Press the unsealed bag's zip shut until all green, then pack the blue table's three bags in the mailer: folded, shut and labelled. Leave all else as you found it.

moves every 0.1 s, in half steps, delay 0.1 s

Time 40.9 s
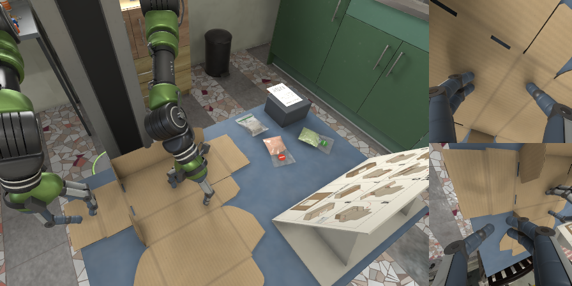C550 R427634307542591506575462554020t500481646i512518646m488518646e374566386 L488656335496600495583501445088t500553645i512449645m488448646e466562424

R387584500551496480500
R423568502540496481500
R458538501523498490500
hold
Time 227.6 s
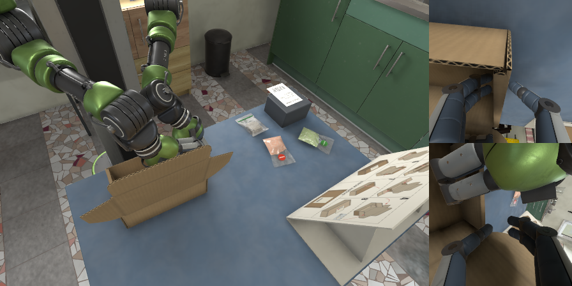C550 R495630343575560527546423544025t500478645i512520646m488520647e389571382 L489652354513591462588506546028t500523645i512478646m488478646e463574449

R423490464493494505500t500491500i500509500m500509500 L498490500500502502500t500506500i500494500m500494500
R414492467482484515500t500488500i500513500m500513500 L498470500501502504500
R418496479469474523500m500511500 L496442501500504510500
R423498490458464531500 L496414501500504514500
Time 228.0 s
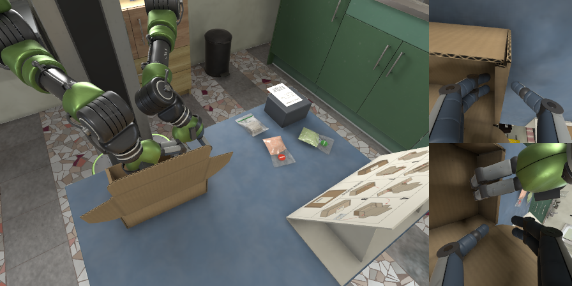C550 R483629338571565527547428551043t500470645i512529647m488529647e384572383 L489649354512592462589508545037t500528645i512474646m488474646e463574450

R429500497453458536500 L502400502501510516500t500506500i500494500m500494500
R431502499450456539500t500499500 L514402500498518514500
R433504501450456539500 L534422497494530513500
R435504500450456539500 L559444490487544510500
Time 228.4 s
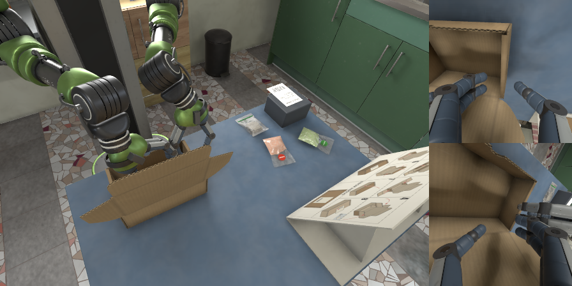C550 R470630336550584522543454578050t500466645i512533646m488533647e380573387 L490634354501592461591516539048t500533645i512469646m488469646e462574454

R442506503451452536500 L577462488483554507500
R456510505455448536500 L589474488478558504500
R473516508461444533500 L593478487478560502500
R492520511466440530500 L595478487478562502500
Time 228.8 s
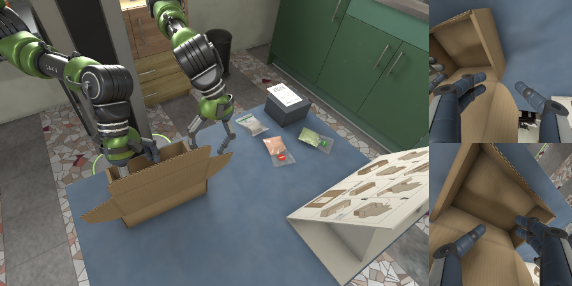C550 R461632336526596507524486596050t500466645i512533646m488533647e375574391 L502627351483588455597523508049t500534645i512468646m488468646e462574455

R504532512472440527500 L595476485478562502500
R510544513476442524500 L595476485478562504500
R510566511483454519500 L591478485478558504500
R507594507490470512500 L581480487480554501500
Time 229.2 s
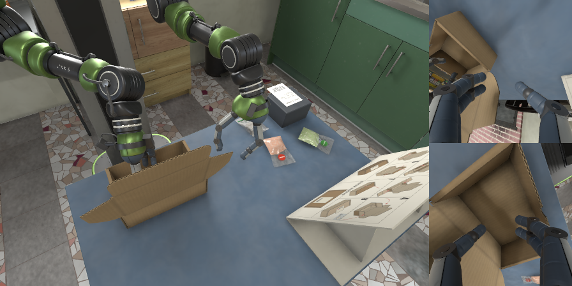C550 R461637338510599497491504599050t500466645i512533646m488533647e375574392 L518623348464581454593524471050t500534645i512468646m488467646e466574448

R503604504495486505500 L562484492484540501500
R500594502 L534488497492524499500
R496568503 L512494500
R496544503
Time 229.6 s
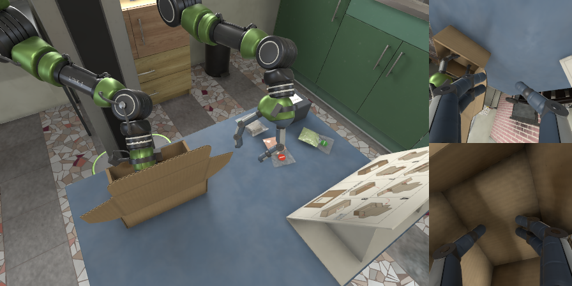C550 R462654338506600494481507598050t500466645i512533646m488533647e378573391 L528621347454577456584521449050t500534645i512468646m488467646e476572440

R496526503
hold
R496524499i500502503 L499502496500500500500
Rm500503502 L501502496
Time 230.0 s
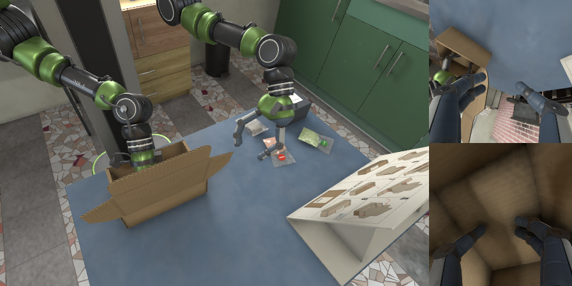C550 R462655339506600495481506598048t500466645i512531644m488531645e380573390 L527620347454577456583521449050t500534645i512468646m488467646e476572440

Ri500503504
Rm500504502
Ri500503505m500504503
Ri500503505
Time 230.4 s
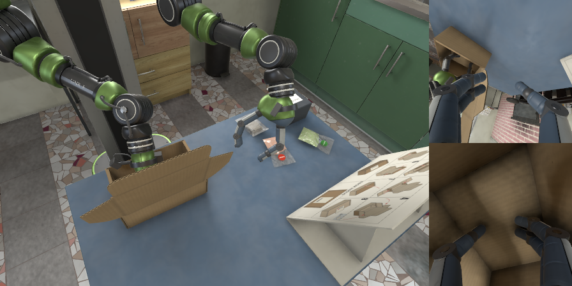C550 R462655339506600496480505598049t500466645i512532644m488531645e380573390 L527621347454577456583521449050t500534645i512468646m488467646e476572440

Ri500504505m500505503 L502500498
Rm500505502 L504500497
hold
Ri500505504m500506501
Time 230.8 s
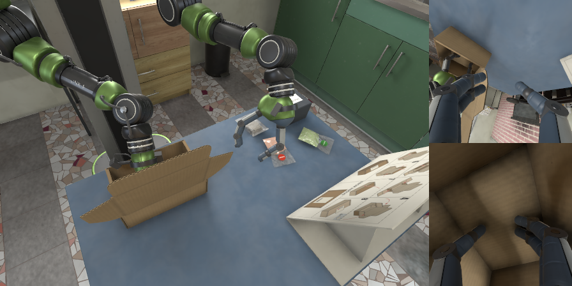C550 R462655338505600496480505598049t500466645i512532646m488531647e380573390 L527621347454577456583521449050t500534645i512468646m488467646e476572440

hold
hold
Rm500506501 L514518463500498500500
Ri500505504 L525534431500494500500
Rm500507501 L520544414498494500500
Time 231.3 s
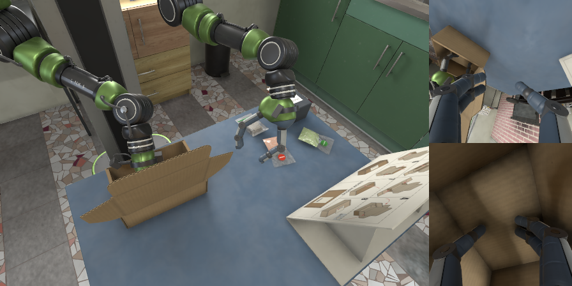C550 R462655338505600496480505598049t500466645i512532646m488532647e380573390 L528622345454577456584521449050t500534645i512467646m488467646e477572439

Ri500506504 L500542423498494500500
L473534446496496501500
L454526465496496501500
L446516491496498503500
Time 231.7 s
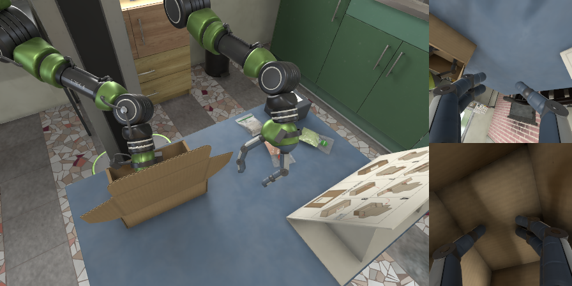C550 R462655338505600496480504598050t500466645i512533646m488533647e380573390 L528629332455576454585521452050t500534645i512467646m488467646e483569431

Ri500506505 L447506509496500503500
Rm500507501 L452496528498504500500
L452492540498506500500
L450488543500508500500m500499500
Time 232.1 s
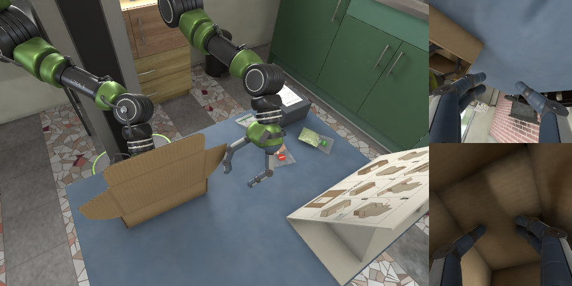C550 R462655338505600496480505598051t500466645i512532647m488535647e380573390 L520629334454575453585521451049t500534645i512467646m488468646e478571434

Ri500507504m500504500 L445488537500508500500
Rm500503500 L439488526500510500500m500498500
Rm500502500 L435490513500512500500i500498500
Rm500501500 L434490494500514502500
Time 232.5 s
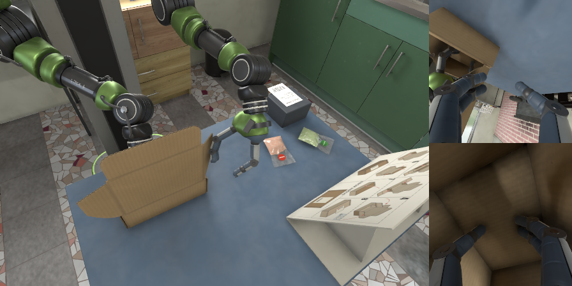C550 R462655338505600496480504598051t500466645i512532647m488537647e380573390 L510628340452575455582520446048t500534645i512468646m488470646e471573442

Ri500508504m500499500 L438492478500514502500m500495500
L443494463498512502500m500494501
Rm500499500 L451498449497512505500m500490502
Ri500509503m500498500 L464502439497510505500m500489502
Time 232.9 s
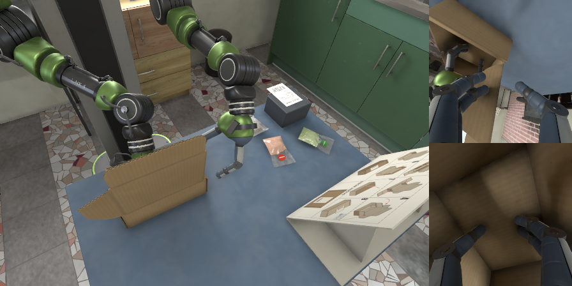C550 R462655338505600496480505598051t500466645i512532647m488536647e380573390 L500626337448574458577521440048t500534645i512467646m488471646e469573443

L479504433496510503500m500493501
Ri500510503m500497499 L494504438
Rm500497500 L504506449498504500500m500500501
Ri500510504m500496500 L512508460
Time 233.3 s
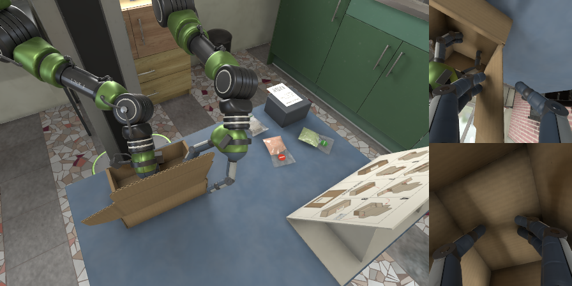C550 R462655338505600496480505598051t500466645i512532646m488535646e380573390 L497627327444573460574521436053t500534645i512467646m488461647e472572436

Ri500510504 L513508468m500504500
Rm500496500 L509504478m500505499
Ri500511504m500496500 L505502493m500506499
L498496525500496500500m500507499
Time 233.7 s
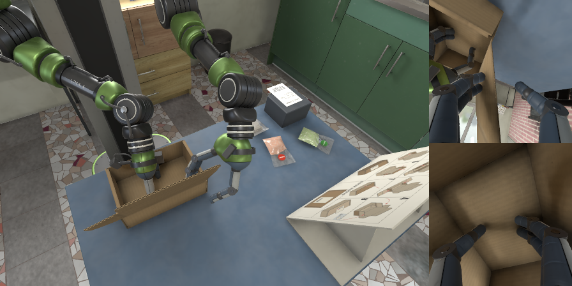C550 R462655338505600496480505598050t500466645i512532646m488535646e380573390 L498627322444573460573521435053t500534645i512466646m488462647e475570430

Rm500496500 L497492557500494500500
Ri500511504m500496500 L505488580502492500500m500507499
L520486588502492500500
L546484582504490497500m500504500
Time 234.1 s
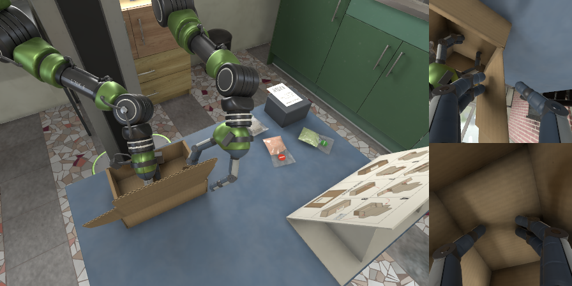C550 R462655338505600496480505598049t500466645i512533646m488532647e380573390 L498626331446573458575521438050t500534645i512466646m488467646e472572437

Ri500512505 L564484573504490497500
Rm500499500 L568486558504492497500m500499500
L560490543504494497500m500498500
Rm500502500 L539494526m500497500
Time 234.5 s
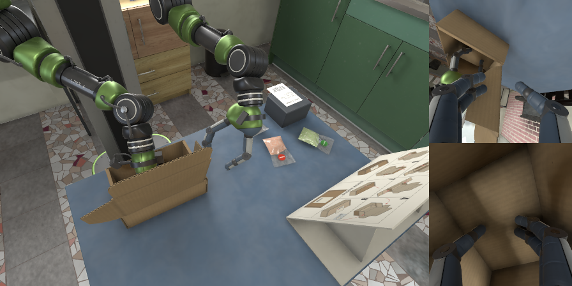C550 R462655338505600496480505598048t500466645i512533646m488530647e380573390 L508623343449574457579521442049t500534645i512466646m488470646e469573445

L520498511502498500500
hold
Ri500513504
Rm500501500
hold
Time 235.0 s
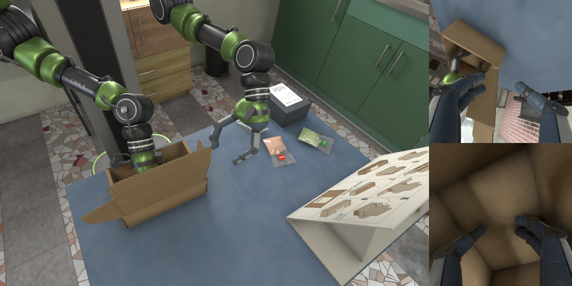C550 R462655338505600496480505598050t500466645i512533646m488532647e380573390 L512623346450575457580521443050t500534645i512466646m488467646e470573445

hold
R494484503i500513504 L473500523508500487500
R494442503 L449498547516500473500
R492402501 L426496569522500462500
R488376498497502494500i500498499 L417490578522500458500
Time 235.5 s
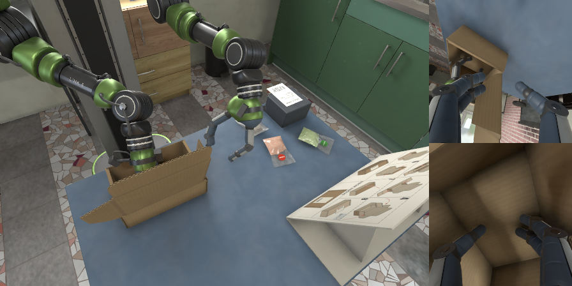C550 R462651338505600495481506598055t500466645i512543650m488533647e379573390 L508623350456581461581517444050t500534645i512466646m488467646e466574449

R465386494498502490500i500490497 L415492579522502458500
R441406485502502486500i500490497 L416496568522504460500
R415430473503502481500i500493498 L418504542522506462500
R397446466504502477500i500497499 L415512514523510464500
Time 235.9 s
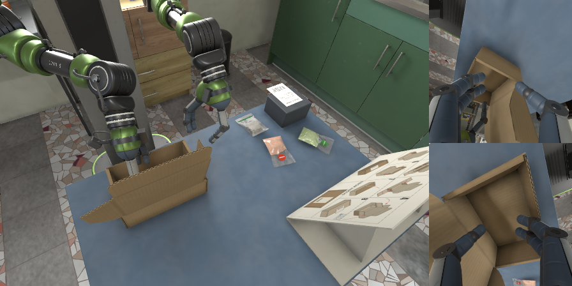C550 R456632337511599495482507598051t500466645i512535647m488533647e370574394 L494622362477594473583504445050t500534645i512466646m488467646e457573465

R384454462504502475500 L411520476521516466500
R382456460506502473500 L408526448519520469500
R393460451508504472500 L411538423516520475500
R409468438510508472500 L417552414515518479500
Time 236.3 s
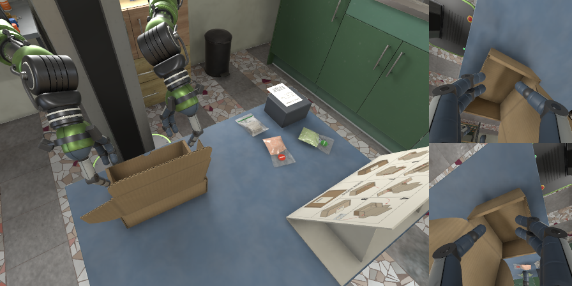C550 R437624330526597498484506599050t500466645i512533647m488533647e357573405 L480626359495599486578495438050t500534645i512466646m488467646e461573465

R434478419514512471500 L435576409510512488500
R456488402520514470500 L454596414
R477496384523516470500 L476616439
R490502374525518470500 L489622467
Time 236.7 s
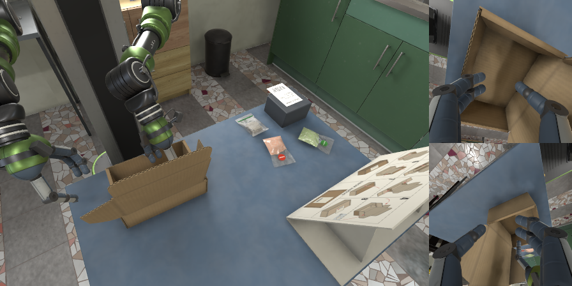C550 R427620316542591505491499600050t500466645i512533647m488533647e361572409 L469639344502600492573493432050t500534645i512466646m488467646e462574448

R495504371528518471500 L496606490498502500500
R496502377526518472500 L498578502
R497500405521514478500 L499546504
R496500440512510486500 L501526504
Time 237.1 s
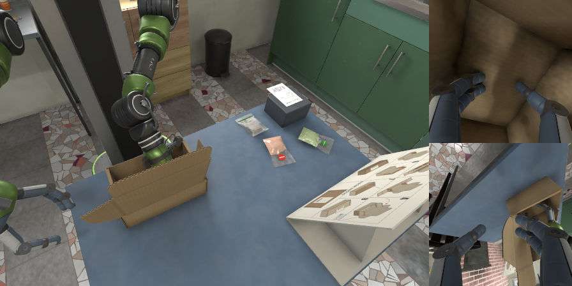C550 R426621295558580514500484599050t500466645i512533647m488533647e370574391 L468655341502600492573493432050t500534645i512466645m488467646e461573439

R499500472 Li500500502m500499501
R502500488502502498500 Li500500503
Li500499504m500497502
R502502498
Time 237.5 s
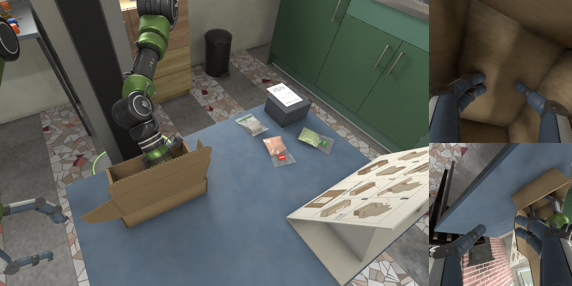C550 R426620290562577515502480598050t500466645i512533647m488533647e372573382 L468655341500600493572495431049t500534645i512468644m488469645e461572438

Li500499504
Li500499504m500496502
R512512484500502500500 Li500499504
R533532456500506500500 Li500499504m500496502
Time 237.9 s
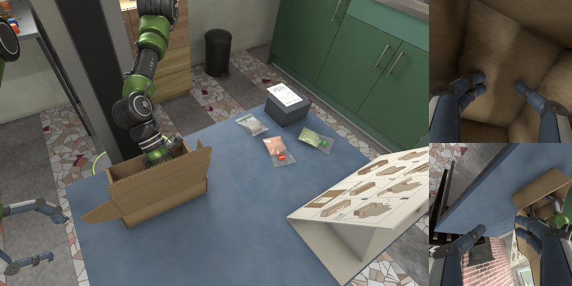C550 R426621289562577515502480598050t500466645i512533647m488533647e372573382 L468655341500600493572495431049t500534645i512467645m488469646e461573438

R552546443 Li500499505m500495502
R559548454500506500500 Lm500495502
R558540482500506498500 Li500498505
R557530511499504496500 Lm500495501
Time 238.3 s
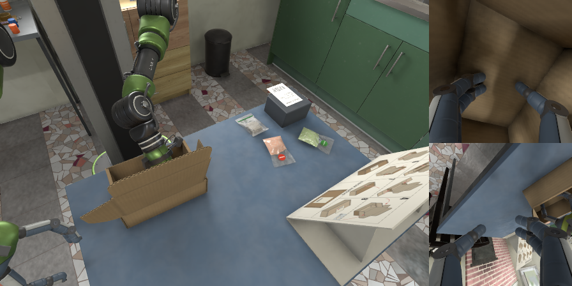C550 R434627282563577513505479598050t500466645i512533647m488533647e375571374 L468655341500600494572495431050t500534645i512467646m488468647e461572438

R546518531499502496500 Lm500495501
R528508546499500496500 Lm500495501
R511500553500498498500
R495492559500496498500
